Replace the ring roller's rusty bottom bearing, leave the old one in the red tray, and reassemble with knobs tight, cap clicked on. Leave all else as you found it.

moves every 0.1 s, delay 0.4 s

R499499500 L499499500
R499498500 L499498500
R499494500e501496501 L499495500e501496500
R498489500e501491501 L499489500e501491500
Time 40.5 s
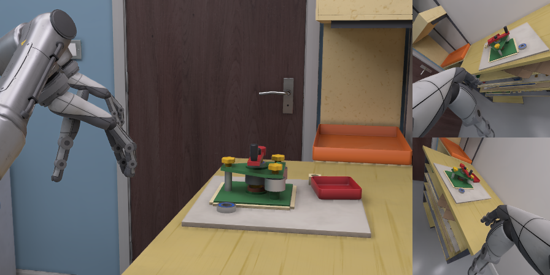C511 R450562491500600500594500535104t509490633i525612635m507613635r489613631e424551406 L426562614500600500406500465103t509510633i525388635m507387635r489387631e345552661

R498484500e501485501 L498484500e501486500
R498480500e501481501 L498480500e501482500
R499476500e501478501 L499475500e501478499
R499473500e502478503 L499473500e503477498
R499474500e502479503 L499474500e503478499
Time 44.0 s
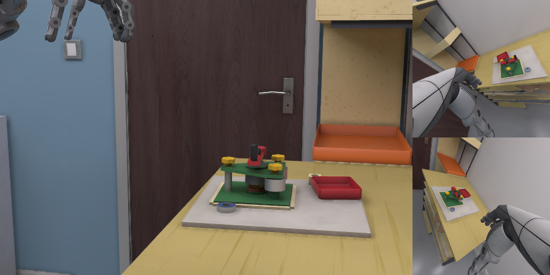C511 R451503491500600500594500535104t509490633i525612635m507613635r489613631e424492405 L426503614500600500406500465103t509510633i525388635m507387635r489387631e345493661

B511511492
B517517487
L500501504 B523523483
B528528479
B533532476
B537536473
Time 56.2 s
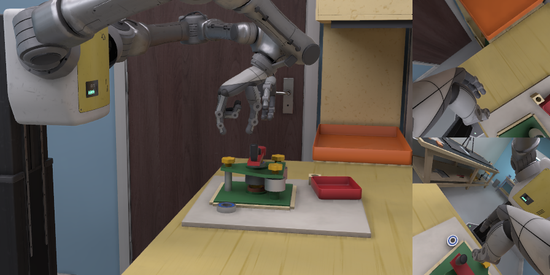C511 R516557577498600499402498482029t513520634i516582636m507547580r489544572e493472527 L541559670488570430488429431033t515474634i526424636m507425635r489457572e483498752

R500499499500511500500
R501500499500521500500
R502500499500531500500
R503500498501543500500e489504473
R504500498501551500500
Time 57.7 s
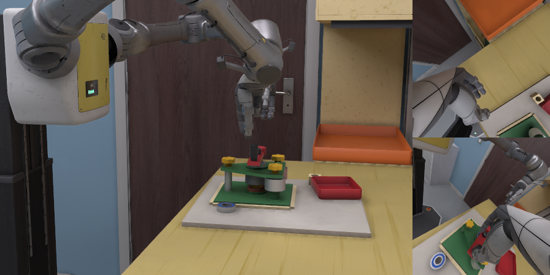C511 R522558577499600501511499599029t513520634i516582636m507547581r489544572e471465497 L541558670488570430488429431033t515474634i526424636m507425635r489457572e482498752

R503499500500532499500e504475528
R503499500500534499500e507482527
R503500499499543499500e512489527
R503501499499548499500e518499524
R501503498498545500500e521509519
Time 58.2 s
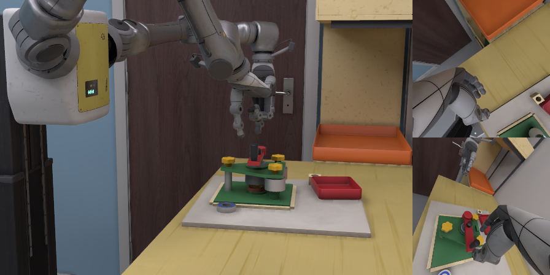C511 R524558578501600502577498563029t513520634i516582636m507547581r489544572e468448508 L541558670488570430488429431033t515474634i526424636m507425635r489457572e483498752

R500508499498535500500e523518512
R500516499498522500500e523526504
R499520499499511500500e521530498
R499518499e515526495
R500511499500497499500e507523488
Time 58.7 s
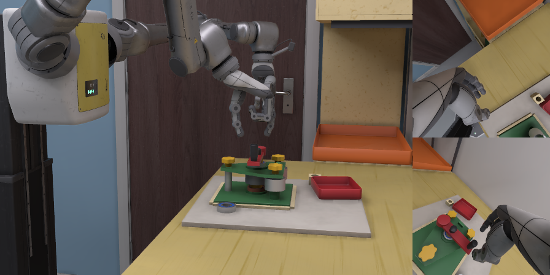C511 R526559578502600501600498499029t513520634i516582636m507547581r489544572e473446517 L541558670488570430488429431033t515474634i526424636m507425635r489457572e483498752

R506505499500487499500e499519481
R512501499500477500500e492517474
R518499500500469500500e489519471
R520499501501466499500e490515477
R518499502501468499500e495507488
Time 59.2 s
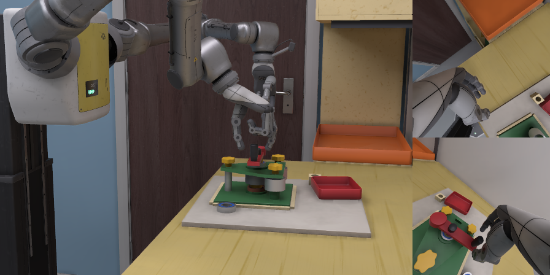C511 R528567578502600500600498492029t514520634i516582636m507547581r489544572e481461513 L541558670488570430488429431033t515474634i526424636m507425635r489457572e483498752

R513496503501476500500e498500496
R506491502501488500500e498496501
R500485501
R496479502500501499500
R491479505500505500500
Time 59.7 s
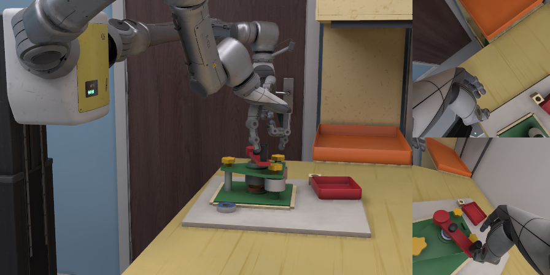C511 R536567579502600500592498540029t513519634i516582636m507547581r489544572e477465505 L541558669489570430488429430033t515474634i526424636m507425635r489457572e482498752

R483486511500511500500
R474494519500518500500e508494516
R465499527500525500500e518494529
R460500531500529500500e524492542
R460503531500528500500e526493551
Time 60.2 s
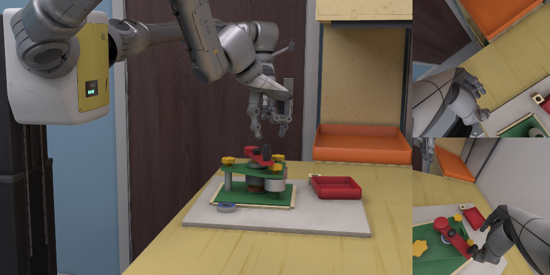C511 R534558582502600501592498538029t513519634i516582636m507547581r489544572e474458507 L541558670488570430488429431033t515474634i526424636m507425635r489457572e482498752

R465511525499524500500
R476522517499517500500
R486532509499510500500
R493538503e523533517
R497535500e518531509
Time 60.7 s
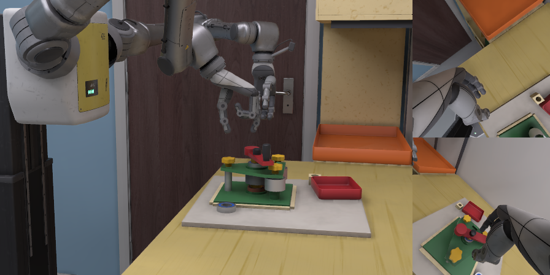C511 R517559595502600501600498497029t513519634i516582636m507547581r489544572e482455521 L541558670488570430488429431033t515474634i526424636m507425635r489457572e483498752

R498525499e512523504
R498515499e507515502 L498499500
hold
hold
hold
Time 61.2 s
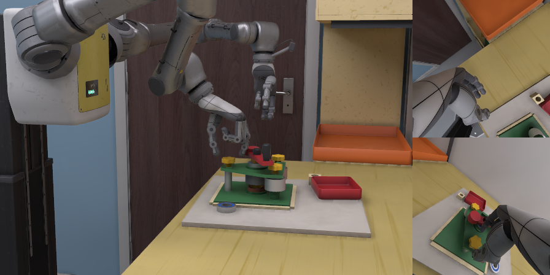C511 R512576598502600499599498484029t513519634i516582636m507547581r489544572e494467535 L541558669488570430488429430033t515474634i526424636m507425635r489457572e483498752

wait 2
R499500500t500501500i500499500
R500500501t501505500i500495500
R500500500501501500500
Rt501505500i500495500
R498499499t501504500i500495500
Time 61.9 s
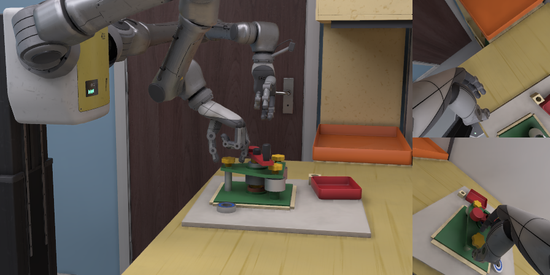C511 R512578598502600499599498485029t513520634i516582636m507547581r489544572e496471536 L541559670488570430488429431033t515474634i526424636m507425635r489457572e483498752

Rt501504500i500495500
Rt501504500i500495500
Rt500499500i500494500
Rt500499500i500494500
R500499499500498500500t500501500i499498500
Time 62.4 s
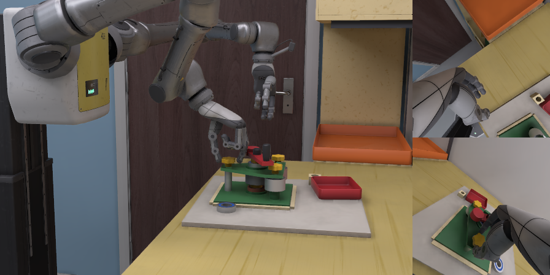C511 R512579598502600500599498484019t515526634i517575636m507547581r489544572e496471535 L541558670488570430488429431033t515474634i526424636m507425635r489457572e483498752

R499499499500486500500t502516497i502486496m500500498r500500498
R498499500500472500500t503529491i504474490m500500496r500500497e490500474
R498499499500465500500t504538486i506466484r500500497
R498499499500463500500t504536486m500500496r500500497e485500465
R499499499501462500500t504537485i507465483m500500497r500500497
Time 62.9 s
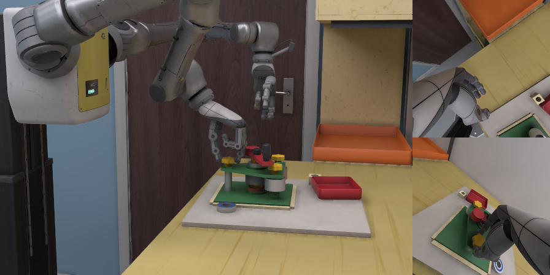C511 R513578598502600500600498491016t515527634i516570636m507547580r489544571e495471533 L541559670488570430488429431033t515474634i526424636m507425635r489457572e483498752

R499499500501462500500t504537485m500500497r500500497e485501469
R499499499501462500500t504537485m500500497r500500497
R499499499501462500500t504537485i507466484m500500497r500501497
R499499499501461500500t504538485m500500497r500501497
R499499499501459500500t504538485m500500497r500501497
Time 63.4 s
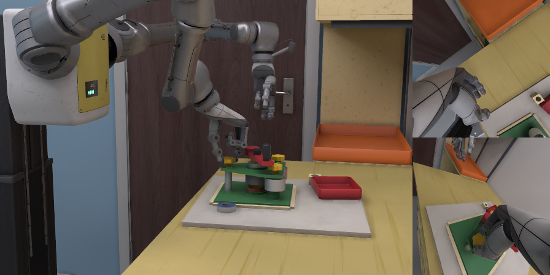C511 R512579599502600501584498554014t515528634i516569635m507547574r489544566e488471517 L541558670488570430488429431033t515474634i526424636m507425635r489457572e482498752

R499499499500452500500t504538485m500501497
R499499499500445500500t504538485r500501498e509512507
R499499499500441501500t504537485m500501498
R500500499500440501500t504538485m500501499r500501499
R500500499500440501500t504537485
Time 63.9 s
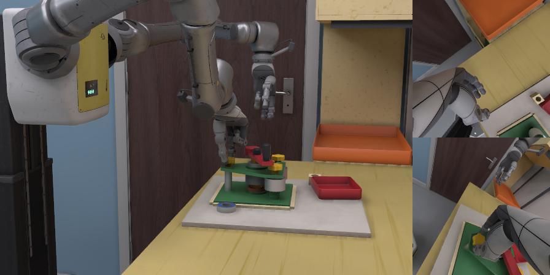C511 R512578599501600501526498597014t515528634i516569635m507547569r489545562e485472511 L541558670489570430488429431033t515474634i526424636m507425635r489457572e483498752

R500499499500441501500t504537485
R500500500500440501500t504537485e524511552
R500500500500440500500t504537485
R499499500499440500500t504537485
R499499500499440500500t504536486e512500556
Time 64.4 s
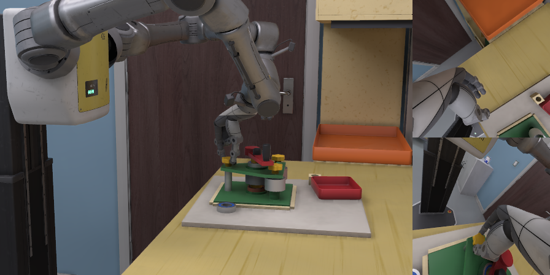C511 R511578598499600502428498570014t515529634i516569635m507549568r489546560e494479524 L541558670489570430488429430033t515474634i526424636m507425635r489457572e483498752

R499500500499441500500t503537485
R499500500499440500500t503536485
R499499500499440499500t503537485e500490544
R499500501499440499500t503537485
R499500501499440500500t503537485e494481533
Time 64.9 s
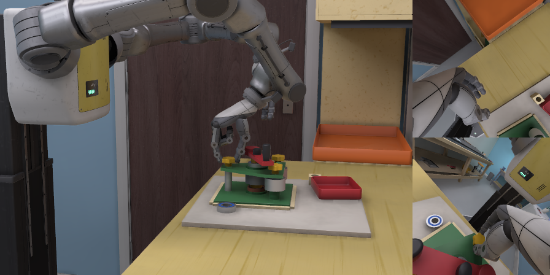C511 R512578598498600501404498471014t515529634i516569635m507549568r489546560e501479550 L541559670488570430488429431033t515474634i526424636m507425635r489457572e483498752

R499500500499440500500t503536485
R499500500499440500500t503537485
R499500500499440499500t503537485e489476513
R499500500500440499500t503537485i507465484
R499500500500440500500t503537485
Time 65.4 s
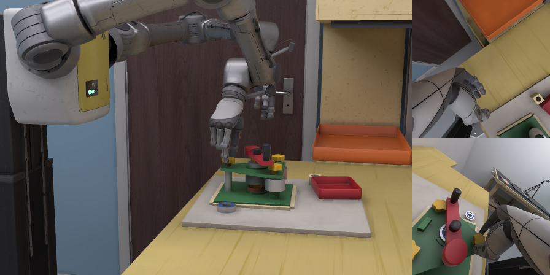C511 R512578598499600499480498402014t515529634i516569635m507549568r489546560e498470567 L541558670488570430488429431033t515474634i526424636m507425635r489457572e483498752

R499500500500441500500t503537485e490478495
R499500500500442500500t503537485
R498500500500447499500t503537485
R498500500500455499500t503537485
R498500499500473500500t503537485
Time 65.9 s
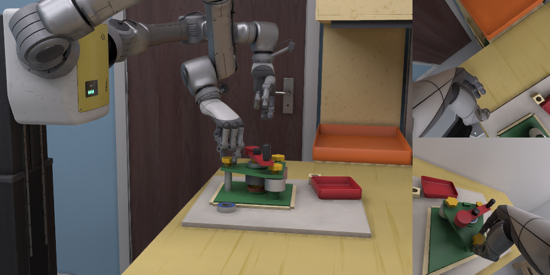C511 R513578598501600499577498436014t515528634i516569635m507549568r489546560e492458568 L541558670488570430488429431033t515474634i526424636m507425635r489457572e483498752

R499500499500490500500t503537485
Rt503537485
Rt503537485
Rt501529490i505473489
R499500499500502500500t500510498i501490498
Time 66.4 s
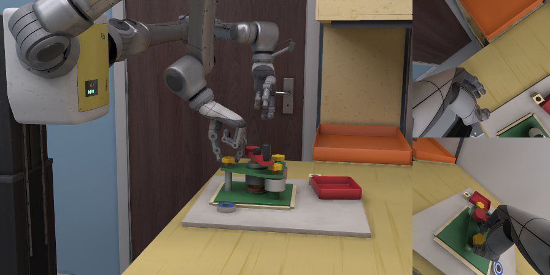C511 R512578598502600500600498495014t515529634i516569635m507549568r489546560e490452560 L541559670488570430488429431033t515474634i526424636m507425635r489457572e483498752

R499499499500503500500t500499500i499500500
Ri499501500
R499500499500503500500
R498499499500504500500t500500499i500501500
R498497499501507499500t500498500i500502500
